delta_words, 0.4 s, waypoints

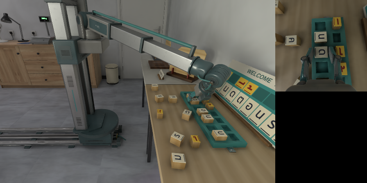R 309 375 652, -1 80 60, 100 0 2, 47. Base. Camera 421, 1 46 89, 100 -1 0

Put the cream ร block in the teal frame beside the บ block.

R left 14 up 34 near 23 cw 4 open 9 B500500500
